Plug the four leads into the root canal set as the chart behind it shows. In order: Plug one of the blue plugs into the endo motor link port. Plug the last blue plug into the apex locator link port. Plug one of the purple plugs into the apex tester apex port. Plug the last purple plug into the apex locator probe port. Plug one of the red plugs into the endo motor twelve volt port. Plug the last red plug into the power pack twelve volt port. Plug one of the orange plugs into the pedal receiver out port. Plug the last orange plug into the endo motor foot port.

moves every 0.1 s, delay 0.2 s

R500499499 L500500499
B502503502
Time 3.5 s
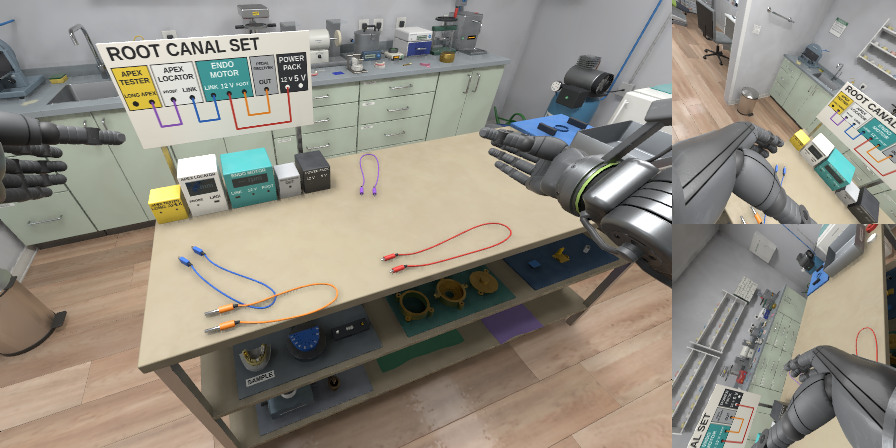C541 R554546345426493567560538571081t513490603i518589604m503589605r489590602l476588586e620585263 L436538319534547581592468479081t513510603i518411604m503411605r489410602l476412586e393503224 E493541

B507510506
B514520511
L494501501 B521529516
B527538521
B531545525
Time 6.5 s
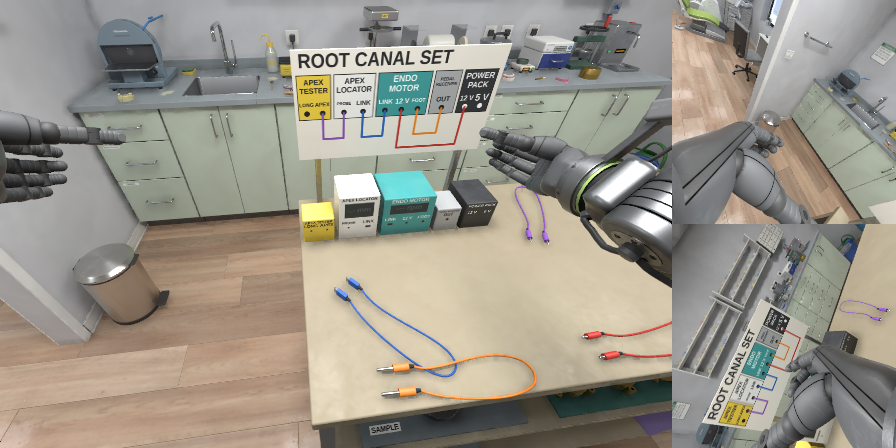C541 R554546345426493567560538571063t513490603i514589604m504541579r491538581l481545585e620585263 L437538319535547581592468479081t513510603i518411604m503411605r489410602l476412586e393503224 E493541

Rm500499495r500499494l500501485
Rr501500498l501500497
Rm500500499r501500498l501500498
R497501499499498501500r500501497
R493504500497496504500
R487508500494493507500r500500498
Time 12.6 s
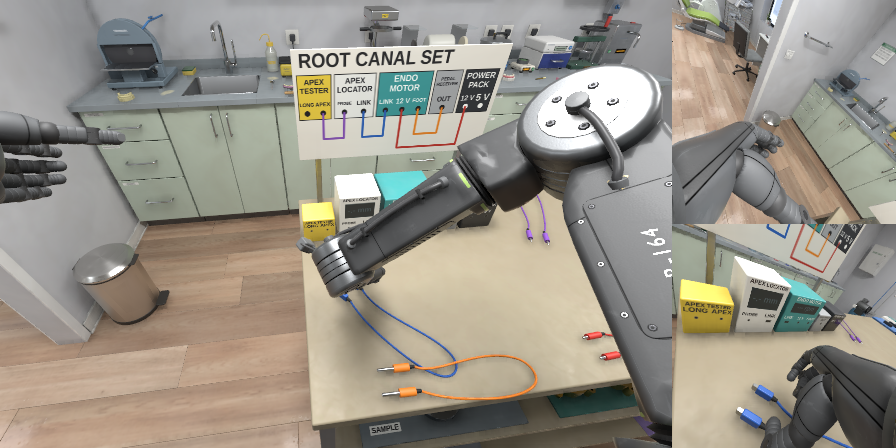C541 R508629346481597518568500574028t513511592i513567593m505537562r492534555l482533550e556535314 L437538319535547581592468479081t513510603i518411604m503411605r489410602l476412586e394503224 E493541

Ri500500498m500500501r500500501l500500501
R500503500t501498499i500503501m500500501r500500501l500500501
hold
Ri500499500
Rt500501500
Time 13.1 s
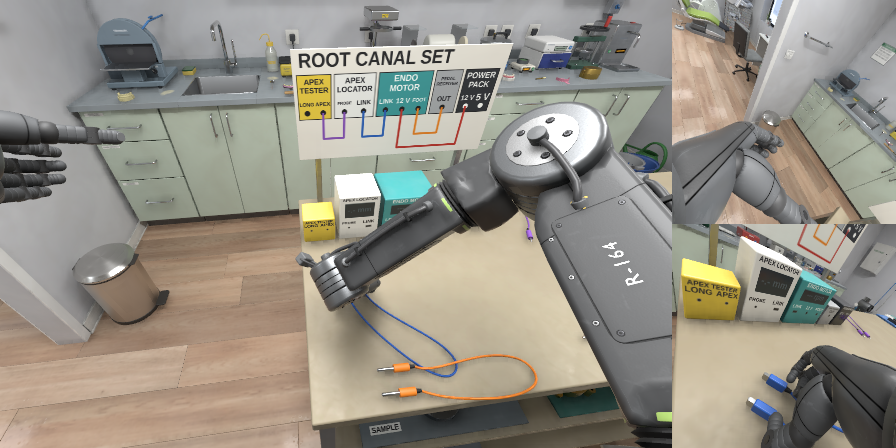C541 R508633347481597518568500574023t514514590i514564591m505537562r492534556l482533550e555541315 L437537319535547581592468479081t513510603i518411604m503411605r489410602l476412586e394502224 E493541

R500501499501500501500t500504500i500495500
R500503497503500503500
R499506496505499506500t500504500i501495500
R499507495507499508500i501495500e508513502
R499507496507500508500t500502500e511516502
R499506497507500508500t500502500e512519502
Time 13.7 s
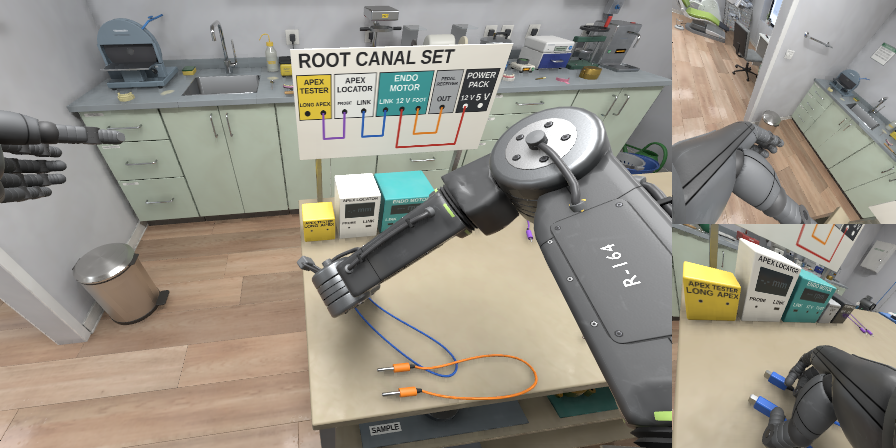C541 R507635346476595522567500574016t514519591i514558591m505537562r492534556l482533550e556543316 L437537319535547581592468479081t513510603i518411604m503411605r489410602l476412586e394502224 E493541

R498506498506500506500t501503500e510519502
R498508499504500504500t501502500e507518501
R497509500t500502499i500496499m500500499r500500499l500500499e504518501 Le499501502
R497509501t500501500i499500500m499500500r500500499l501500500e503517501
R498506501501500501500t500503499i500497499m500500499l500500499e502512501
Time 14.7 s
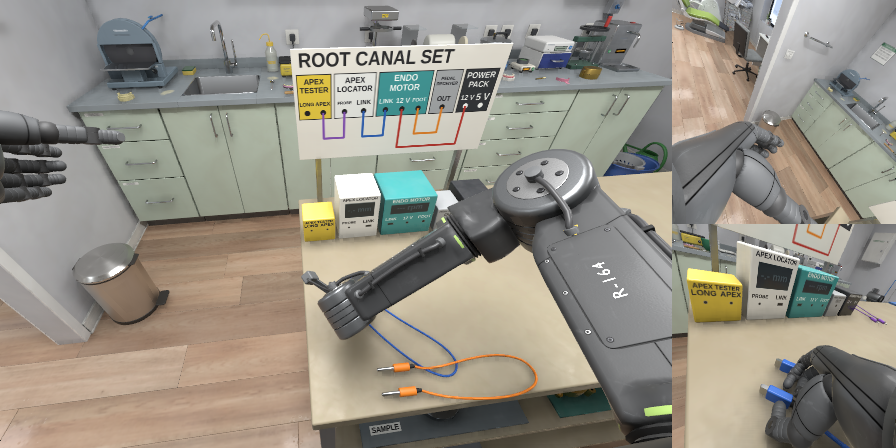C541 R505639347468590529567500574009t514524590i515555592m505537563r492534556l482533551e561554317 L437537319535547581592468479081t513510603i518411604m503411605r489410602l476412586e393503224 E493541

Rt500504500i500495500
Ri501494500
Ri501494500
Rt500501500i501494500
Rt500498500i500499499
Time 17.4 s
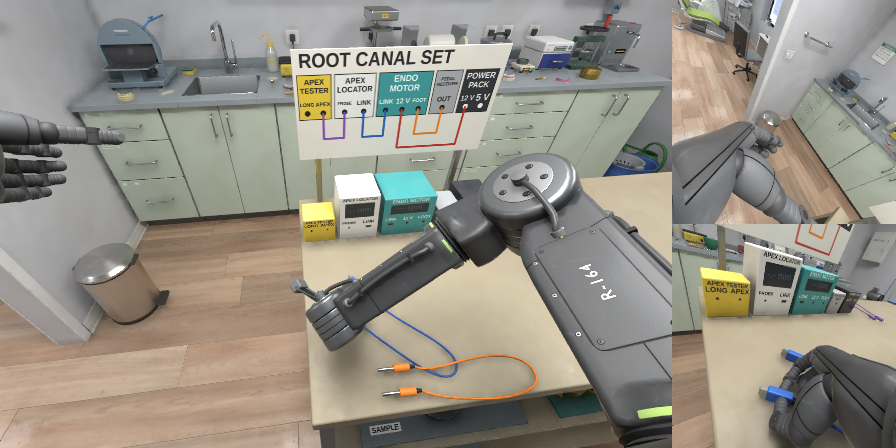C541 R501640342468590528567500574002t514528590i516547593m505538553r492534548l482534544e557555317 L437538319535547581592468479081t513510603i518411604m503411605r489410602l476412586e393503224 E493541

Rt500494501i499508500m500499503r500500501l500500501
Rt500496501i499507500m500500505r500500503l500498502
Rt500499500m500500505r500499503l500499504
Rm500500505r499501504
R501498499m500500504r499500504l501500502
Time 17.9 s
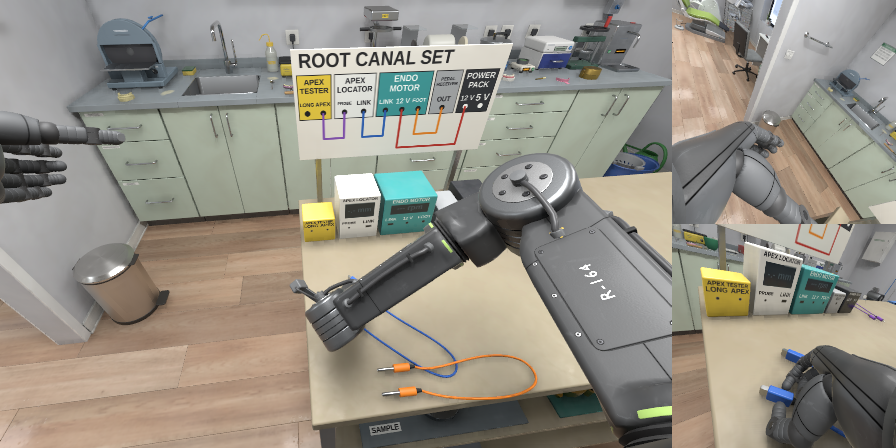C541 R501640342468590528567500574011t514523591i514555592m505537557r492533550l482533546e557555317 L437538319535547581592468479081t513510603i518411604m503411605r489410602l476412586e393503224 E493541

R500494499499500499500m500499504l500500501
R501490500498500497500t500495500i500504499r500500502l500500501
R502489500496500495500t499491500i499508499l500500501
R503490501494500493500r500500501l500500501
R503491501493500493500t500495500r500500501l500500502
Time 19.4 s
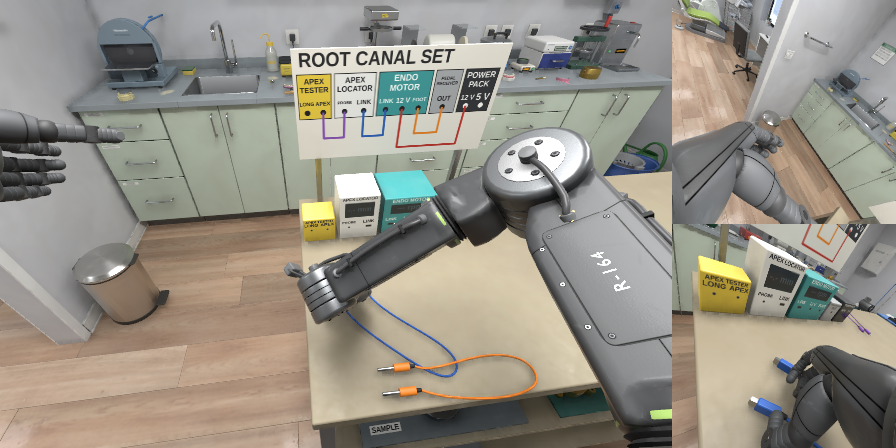C541 R503635343481597517566500575022t514515590i513564591m505536562r492534555l482533550e555547316 L437537319535547581592468479081t513510603i518411604m503411605r489410602l476412586e393503224 E493541

R499508503500493500500
R499508502500493500500
R500508501
R500509500500497501500
R500508499
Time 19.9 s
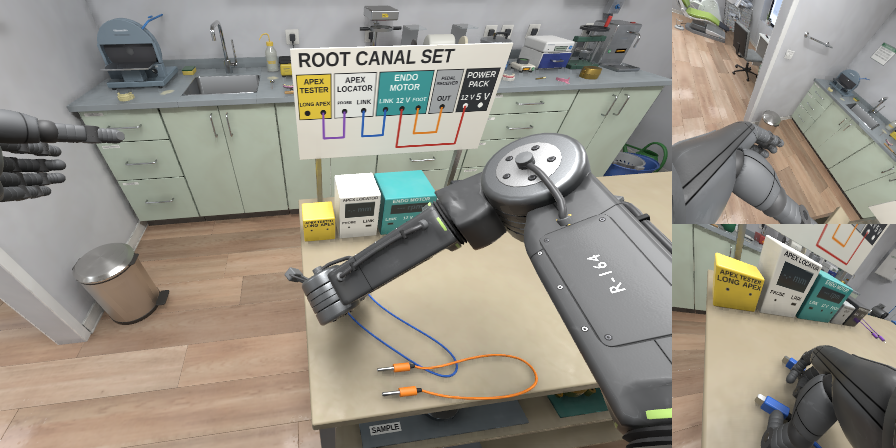C541 R502638344480597515559500580022t514515590i513564591m505536562r492534555l482533550e556549317 L437537319535547581592468479081t513510603i518411604m503411605r489410602l476412586e393503224 E493541

R499505497
R498501496
R497498494
R496497493
R496497492
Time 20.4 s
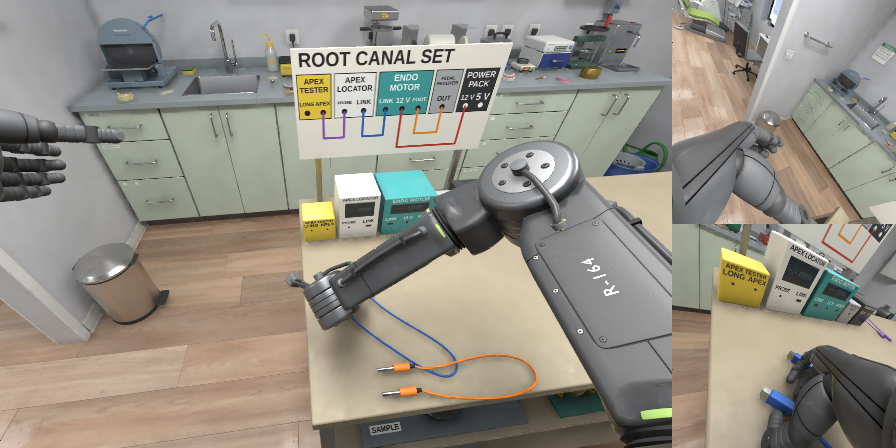C541 R501640343479597514558501581022t514515590i513564591m505536562r492534555l482533550e555551317 L437537319535547581592468479081t513510603i518411604m503411605r489410602l476412586e393503224 E493541

R496498492
R496499492e492499500
R496501492
R495502492502500502500
R496504493504499504500t500502500i500497500
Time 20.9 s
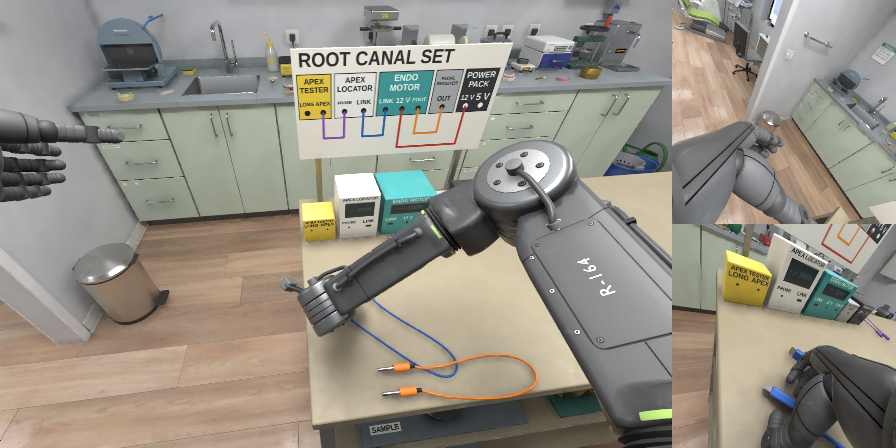C541 R499640340479597515558501581022t514515590i513564591m505536562r492534555l482533550e553551317 L437537319535547581592468479081t513510603i518411604m503411605r489410602l476412586e393503224 E493541

R497504494505499507500t500501500i500499500
R498503496506498508500t500504499i501496499m500500499r500500499l501500499
R500501498504496507500t500503500i500496500m500501500r500501500l501500500
R501501499503495504500t500504501i500496501
R501500500501496502500t500503501i500496501m500500501r500500501
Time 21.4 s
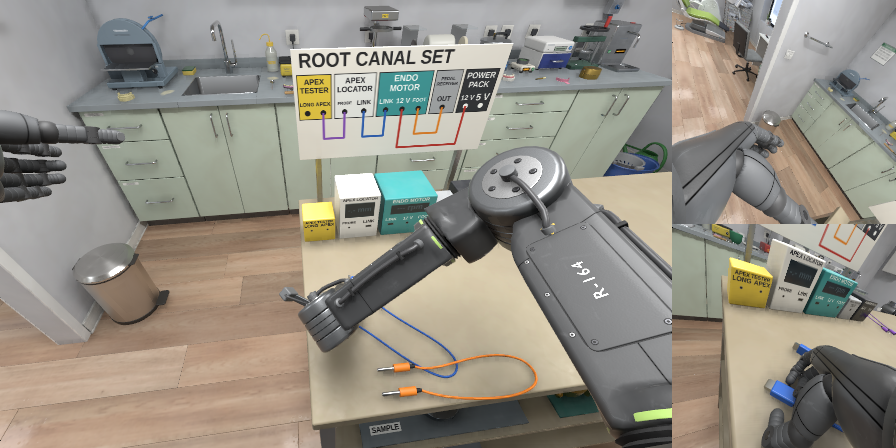C541 R497641339471593520556500583018t514518590i514560591m505536562r492534555l482533550e554553317 L437537319535547581592468479081t513510603i518411604m503411605r489410602l476412586e393503224 E493541

Ri500496501
R501501500t500503500i501495500
Rt500503500i500495500
Rt500503500i500495500
Rt500503500i500495500
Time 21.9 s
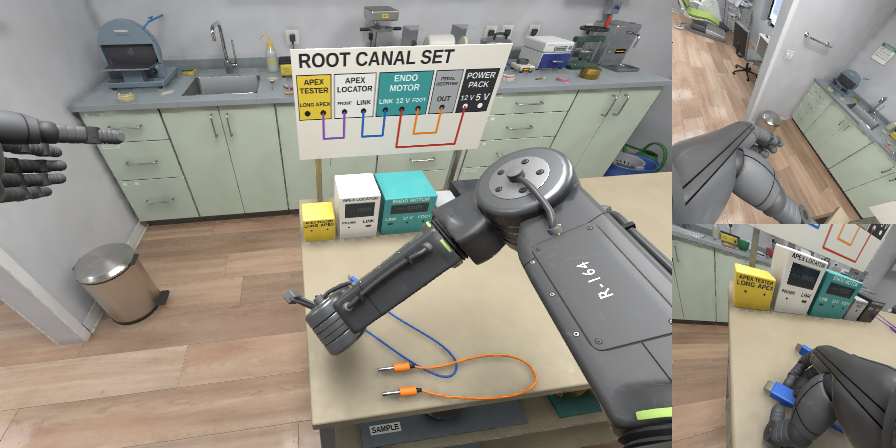C541 R497641339468593520554500584011t515522590i515554591m505536562r492534556l482533550e556553317 L437537319535547581592468479081t513510603i518411604m503411605r489410602l476412586e393503224 E493541

Rt500503500i501495500
Rt499500500i500499500
Rt500504498i501496497m500500499r500500498l500500499
Rt500509496i501492495m500500497l500500498
Rt501511495i502490494r500500497
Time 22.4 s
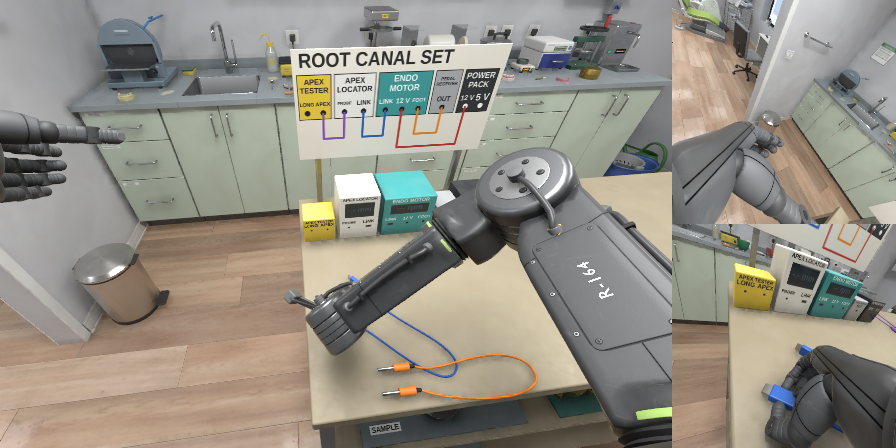C541 R497641339468593520554501584006t515524590i515550591m505536562r492534555l482533550e556553317 L437537319535547581592468479081t513510603i518411604m503411605r489410602l476412586e394503224 E493541

R501500499m500500497l501500498
Rt501511495i502488494m500500497r500500498l501500498
Rt500510496i502489495r500500498
Rt500511495m500500497r500500498l500500498
Ri502488494r500500498l500500498
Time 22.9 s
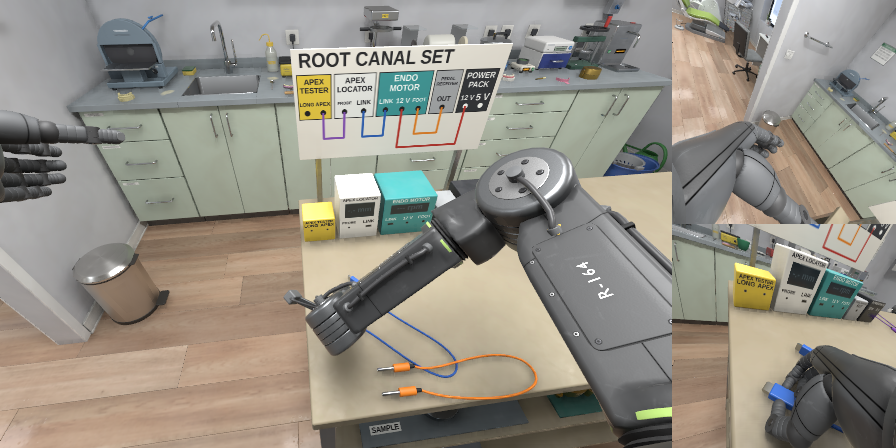C541 R497641339468593520554500584006t516525590i515550591m505537557r492534552l483533547e556553317 L437537319535547581592468479081t513510603i518411604m503411605r489410602l476412586e393503224 E493541

Rm500500497r500500498
Rt500512495r500500498l500500498
R502494500t501517491i504484490r500501498l500501498
R504485502i504483489m500501499e505486499
R507472506500503500500t500516492i503485491m500501499r500501499e510478498
R511460509500507500500t499511495i502489494m500501499r500501499l500501499e512471496
R519450516500513500500t500509496i502491496m500501499e518468494
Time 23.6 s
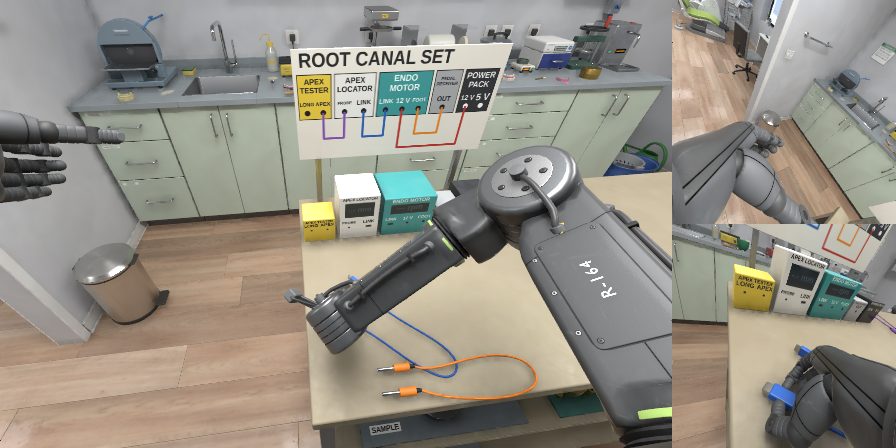C541 R498637340468593520554501584006t516525590i515550591m505537553r492534548l482534544e557550316 L437538319535547581592468479081t513510603i518411604m503411605r489410602l476412586e393503224 E493541

R528445525501519500500t500510496i502490495e523465491
R539451536501524500500t501512494i503488493r499501499l500501500e527471490
R547461543501527500500t501514493i503486492e522479491
R553473549500529500500t501516492i503484491e515481492
R556481552501530500500t502517491i504483489e510488495
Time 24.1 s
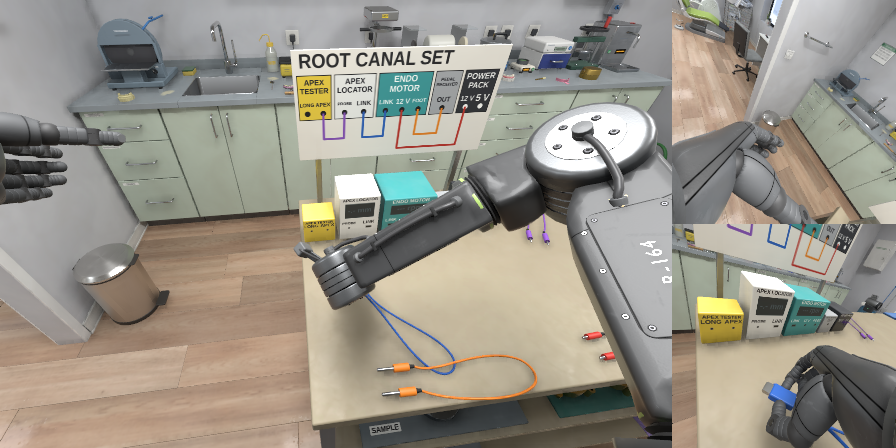C541 R510618351475593528574500567006t515525591i515550592m505538553r491536547l482535543e566538313 L437537319535547581592468479081t513510603i518411604m503411605r489410602l476412586e393503224 E493541

R556490554501531500500t502518490i504482488e505500499
R554499555501530500500e501512503
R545514551501527500500e491524508
R534529544501523500500e482534511
R520538533502518500500e477538511
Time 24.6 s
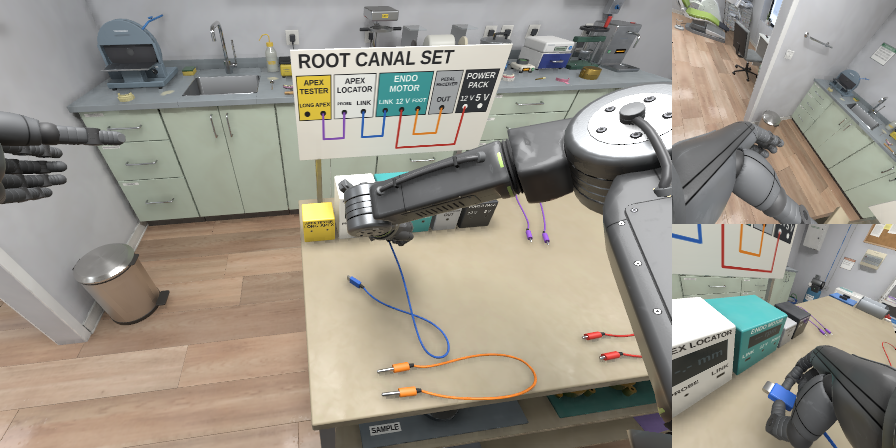C541 R532615374488593536595501531006t515525591i515549592m505538553r491536547l482535543e569538313 L437538319535547581592468479081t513510603i518411604m503411605r489410602l476412586e393503224 E493541

R510540523502513499500
R503536515501508499500
R500531510
R500522505501501500500
hold
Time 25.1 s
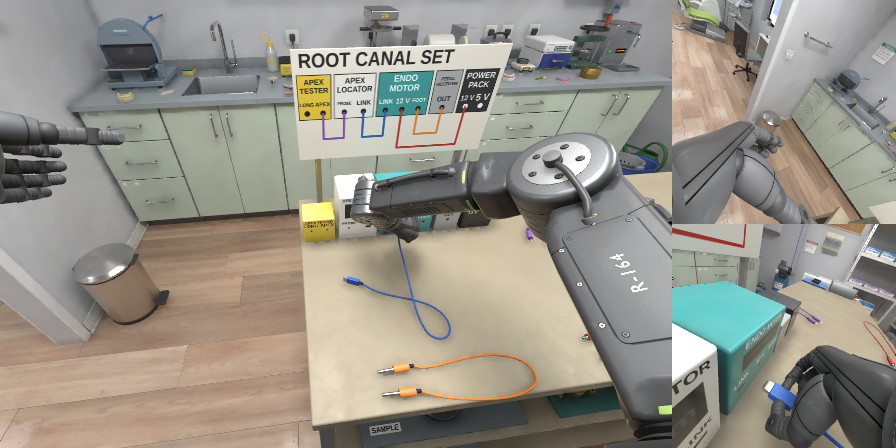C541 R537629384495592538599500513006t516525591i515549592m505538553r491536547l482535543e560552316 L437538318535547581592468479081t513510603i518411604m503411605r489410602l476412586e393503224 E493541

hold
Rt500513493i503487492r500501499
Rt499508496i502491495l500500499
hold
R500499500i502492495
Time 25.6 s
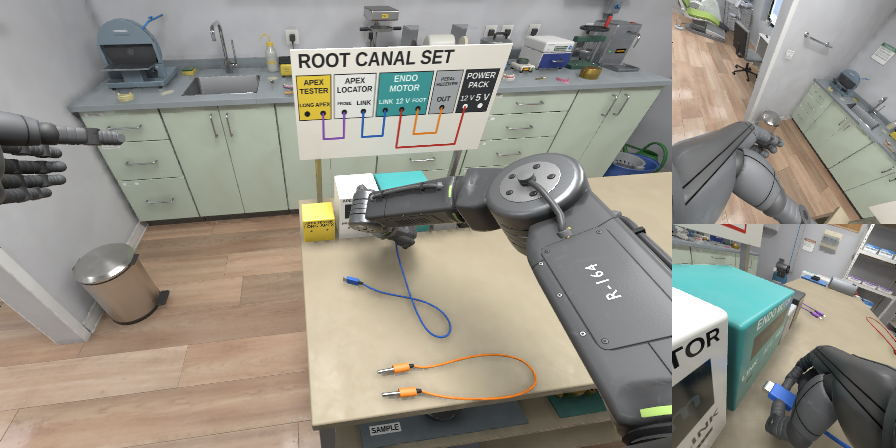C541 R537633385495592539599500513006t516525591i515549592m505538553r491536547l482535543e559555317 L437538318535547581592468479081t513510603i518411604m503411605r489410602l476412586e393503224 E493541

R500499501500499499500t499507497i501492496
R500499503500498497500l500500501
R500500504501497496500t500506497
R500500504501497495500i501493496
R500499504501497495500
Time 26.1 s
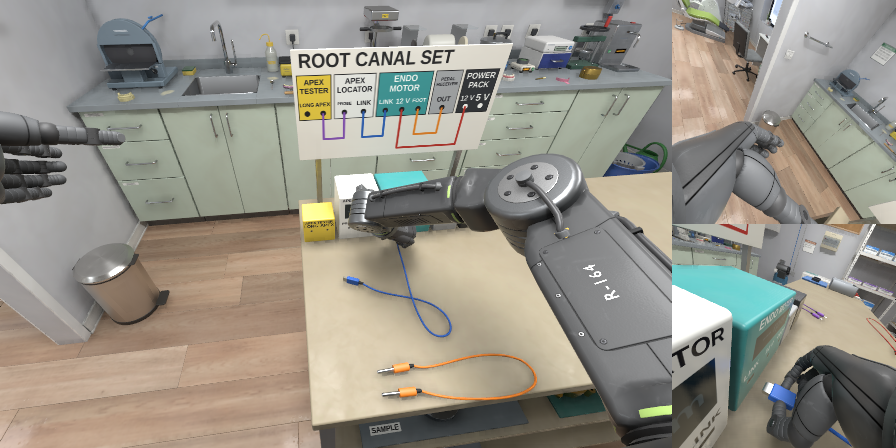C541 R537633386496592538599498514006t514525591i515550592m505538553r491537546l481535542e558555317 L437538318535547581592468479081t513510603i518411604m503411605r489410602l476412586e393503224 E493541

R500499504501497495500l501500500
R500499503501497496500
R500500503501497497500t501505498i501493497
R501500502501497497500
R501500503
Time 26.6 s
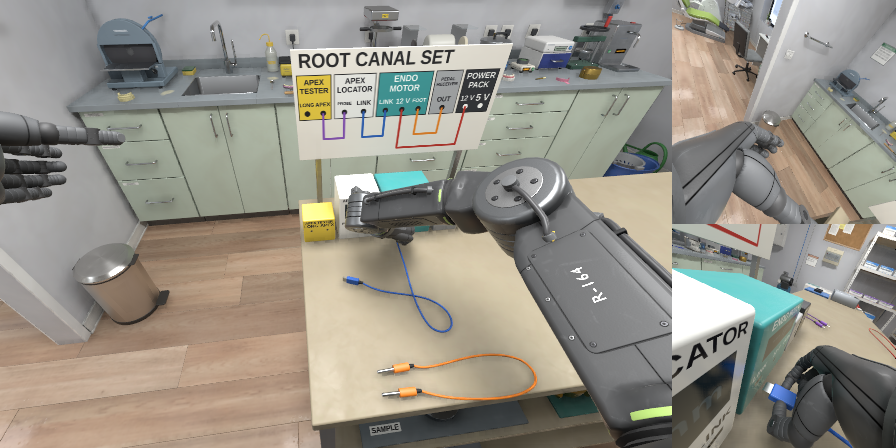C541 R537633388500592539598492519006t514525591i515550592m505538553r491537546l482535543e555556317 L437538318535547581592468479081t513510603i518411604m503411605r489410602l476412586e393503224 E493541

R501499503
R500499504
R500499505
R500499505499500500500
R499498504495500499500
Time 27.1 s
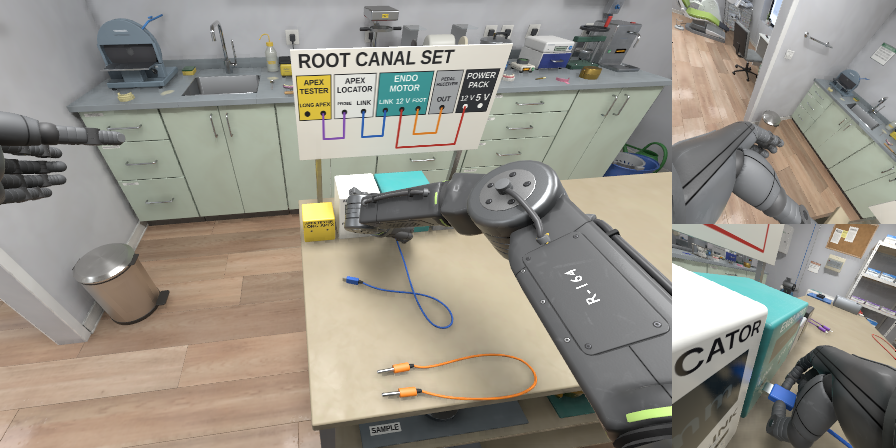C541 R537633390502592540597489521006t515525591i515550592m505538553r491537546l482535543e554558317 L437538318535547581592468479081t513510603i518411604m503411605r489410602l476412586e393503224 E493541

R499497502492500499500
R499498501493500499500t501507497i501492496
R499499501t502508497i502490495
Rt502509496i502489494
Rt502511495i502488493
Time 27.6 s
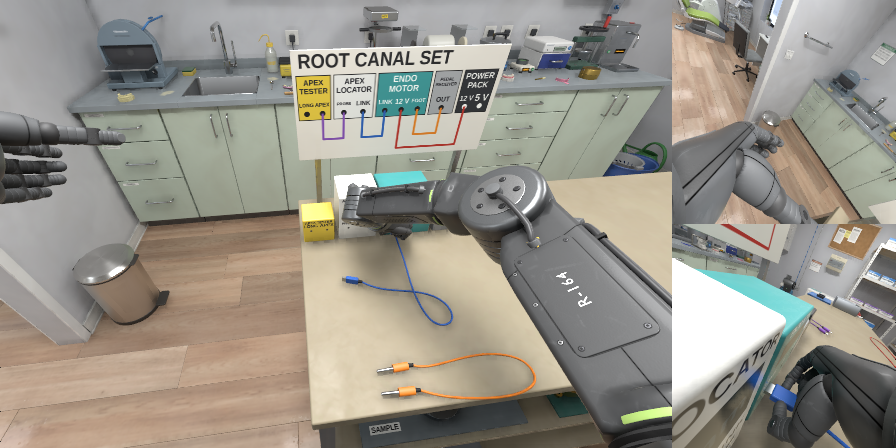C541 R537633391503594533597490521006t514525590i515550592m505538553r491537546l482535543e552559317 L437538319535547581592468479081t513510603i518411604m503411605r489410602l476412586e393503224 E493541

Rt503512495i503487493
Rt503512494i503486492r500500501
R499499500499503500500t504520489i505480486m500499501
R499499500499507501500t505525485i506477481
R498499502498508501500
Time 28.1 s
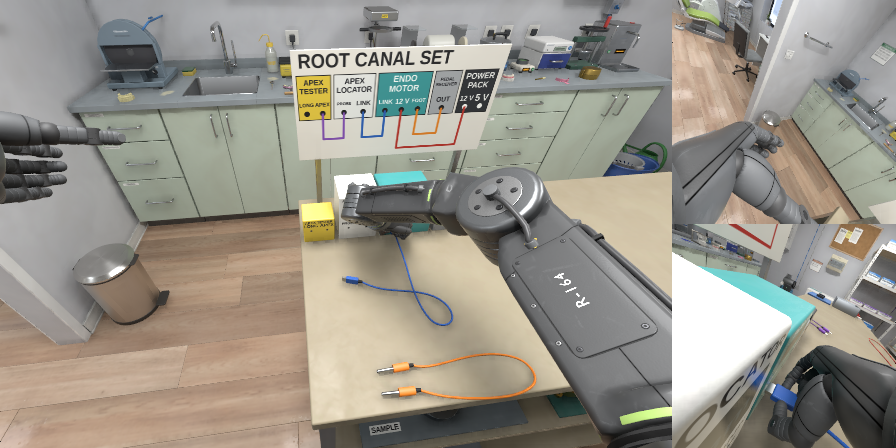C541 R537633391503595533597490521006t513526590i515550592m505538553r491537547l482535543e551560317 L437538319535547581592468479081t513510603i518411604m503411605r489410602l476412586e393503224 E493541

R498498504499506501500t505525483i506476481
R498498506m500501499
R498498507500503500500t505525484
R497498509500503500500
R497498509501505500500
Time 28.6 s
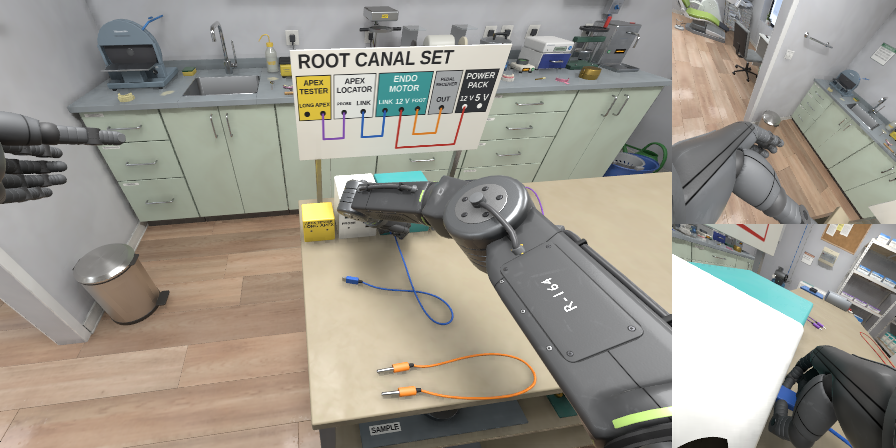C541 R536633392504595530599491513004t513527590i515550592m505538553r491537547l482535543e547563317 L437538319535547581592468479081t513510603i518411604m503411605r489410602l476412586e393503224 E493541

R495498510501505500500
R495498509501506500500
hold
R497499504500503500500
hold
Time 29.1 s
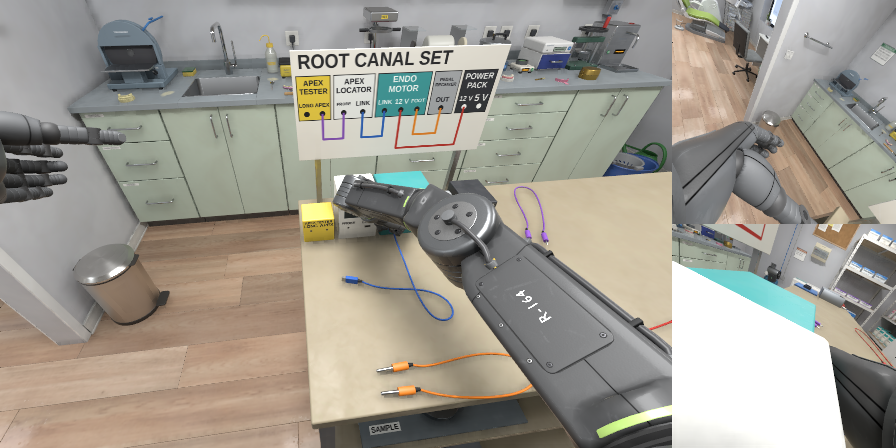C541 R535633396507595530599491505003t510528589i515550592m505538552r491537547l482535543e537570315 L436537319534547581592468479081t513510603i518411604m503411605r489410602l476412586e393503225 E493541

hold
hold
hold
R499499502500495499500
R501499498500492499500
